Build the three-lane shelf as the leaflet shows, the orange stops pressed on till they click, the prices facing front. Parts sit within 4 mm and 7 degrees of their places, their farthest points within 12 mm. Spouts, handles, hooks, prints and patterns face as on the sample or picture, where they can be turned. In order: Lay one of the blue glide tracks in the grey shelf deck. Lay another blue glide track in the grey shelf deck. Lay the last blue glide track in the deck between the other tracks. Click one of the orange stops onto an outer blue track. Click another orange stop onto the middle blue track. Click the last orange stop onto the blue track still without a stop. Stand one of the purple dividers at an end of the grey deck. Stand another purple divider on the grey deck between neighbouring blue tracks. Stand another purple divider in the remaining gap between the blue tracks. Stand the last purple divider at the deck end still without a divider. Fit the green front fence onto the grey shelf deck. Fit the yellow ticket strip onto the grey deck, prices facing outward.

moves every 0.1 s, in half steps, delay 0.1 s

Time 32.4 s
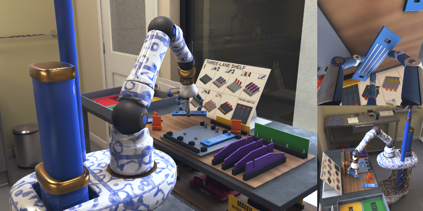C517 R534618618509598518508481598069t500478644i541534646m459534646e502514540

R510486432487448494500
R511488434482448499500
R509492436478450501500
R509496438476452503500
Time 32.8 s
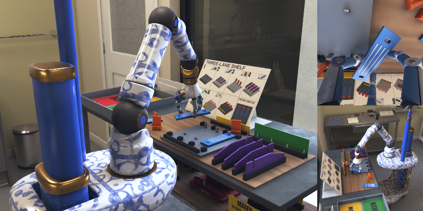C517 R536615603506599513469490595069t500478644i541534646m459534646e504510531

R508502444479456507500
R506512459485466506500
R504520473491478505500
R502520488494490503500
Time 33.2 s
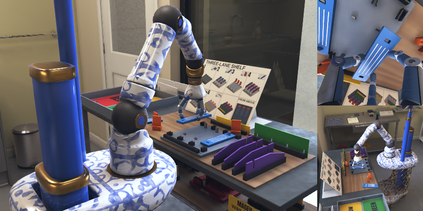C517 R537616593501600502444499583069t500478644i541534646m459534646e507510529

R501516496
R500510498
R500504500500500500500
hold
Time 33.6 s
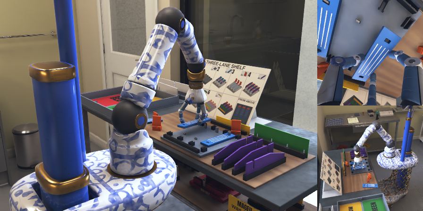C517 R537620591500600499440500580069t500478644i541534646m459534646e509511530

R500500500
hold
hold
R501500496507500505500
R503502493511500508500
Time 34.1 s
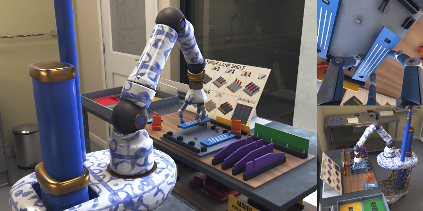C517 R537620591500600499440500580069t500478644i541534646m459534646e509512530

R507506491511500508500
R503510495509500507500
R502514498507500503500
R502518498
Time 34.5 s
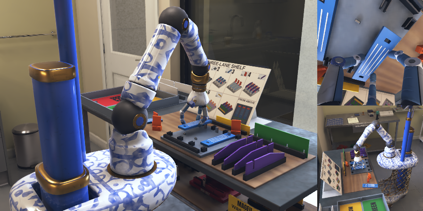C517 R538621590494600507441491580069t500478644i541534646m459534646e512511527

R500522500
R500524500
R500522500
R500516500
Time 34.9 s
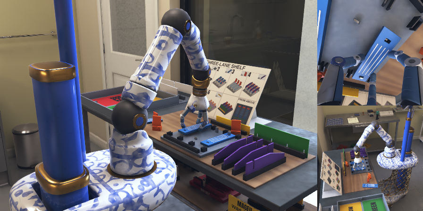C517 R538627590493599508441489580069t500478644i541534646m459534646e514513528

R500510500
hold
Rt500494503
Rt500488506
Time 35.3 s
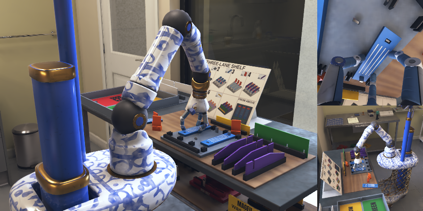C517 R538628590494599508441490580069t500479644i541534646m459534646e514513529

Rt500492504i499492500m501492500
R502506498t500501500i500499500m500499500
R502506498t500504497i501504500m499504500
Rt500503498i502504500m498504500
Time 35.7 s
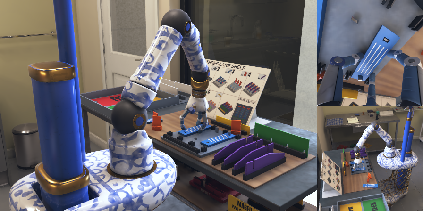C517 R537627590494600508440490580069t500474646i540532646m460532646e514513529

R498504502t500501499
R495502505t500499500i503501500m497501500
R495502507t500494500i506501500m494501500
R493502509t500484501i505497500m495497500
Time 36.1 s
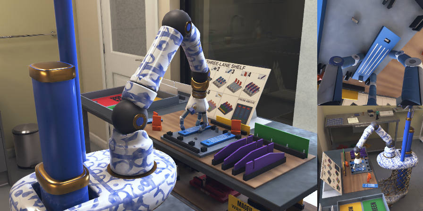C517 R537628590494600508440490580074t500475644i542536646m458536646e514513529

R493502509t500476502i504494500m496494500
R495500507t500475502i501493500m499493500
R497500505t500477502i499494500m501494500
R498496502t500482501i497496500m503496500
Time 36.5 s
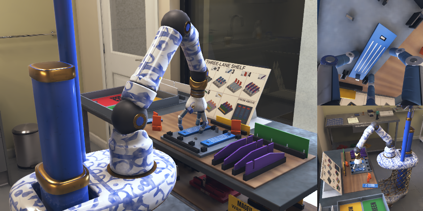C517 R536627592494600508440490580087t500458645i547531646m453531647e513514530

R498488500t500487501i496496500m504496500
R492468503502502500500t500496501i496497500m504497500
R481450511504502497500t500509501i496497500m504497500
R463444525507504493500t500512500i496497500m504497500
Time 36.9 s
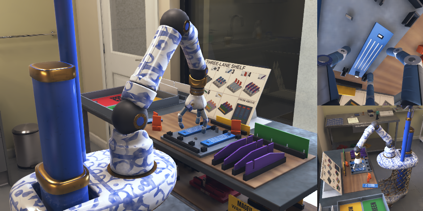C517 R535624593494599508441490580091t500441646i544526646m456526647e512512529

R447446538511508490500t500510500
R432450548516510488500t500505500
R423456552521510489500
R419464556521510493500
